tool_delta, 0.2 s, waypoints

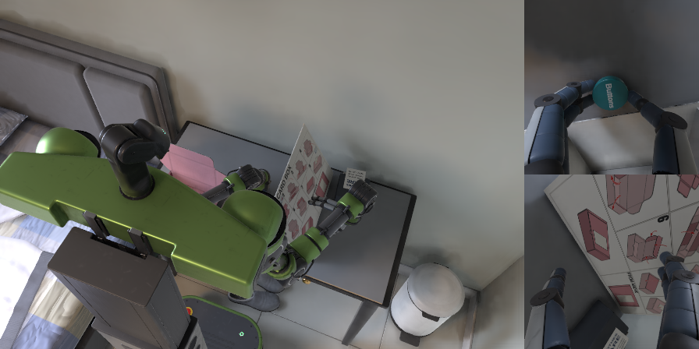R 237 1497 801, -61 74 30, -55 -66 51, 126, tips 0 -76 146, 12 74 147, -12 74 147. L 5 1600 945, 0 100 0, 60 0 80, 42, tips 0 29 145, 12 -30 147, -12 -30 147. Base. Camera 1633, 1 84 55, 100 -1 0

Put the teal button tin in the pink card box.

R500500500500499500500t500500500i500500500m500500500 L500500471500499499486t500488497i500509498m500510498 B500500500
